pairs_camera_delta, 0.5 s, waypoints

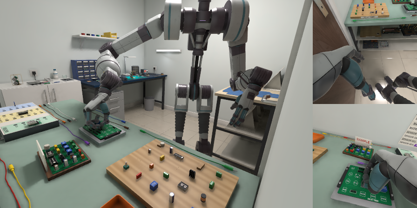R -267 113 741, 21 98 5, -74 19 -65, 0, tips 24 48 133, 27 66 136, 9 55 92. L 441 63 900, -24 70 67, 34 -59 74, 119, tips 21 14 152, 30 -130 154, 6 -130 154. Base. Camera 376, 2 -95 -31

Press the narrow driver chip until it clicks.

R: position x=+0 y=+15 z=+5 rotation rx=-0.3 ry=-0.3 rz=-0.2 grip=+1 thumb thumb_x=+1 thumb_y=+10 thumb_z=-5 index index_x=+2 index_y=-11 index_z=-7 middle middle_x=+0 middle_y=-1 middle_z=-4 | L: position x=+0 y=+0 z=+0 thumb thumb_x=+0 thumb_y=+0 thumb_z=+0 index index_x=+0 index_y=+0 index_z=+0 middle middle_x=+0 middle_y=+0 middle_z=+0 | base forward=+0 left=+0 turn_left=+0.0
